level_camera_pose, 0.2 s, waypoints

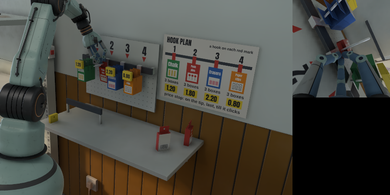R -207 330 1448, 45 89 6, -89 45 9, 1, tips 0 -8 146, 8 6 147, -7 3 146. Base. Camera 626, 2 34 94, 100 -6 0
R448583612545589506411545509001t500500500i500500500m500500500 B500500500

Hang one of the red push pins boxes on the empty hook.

R448583612545589506411545509007t500495500i504501500m496501500
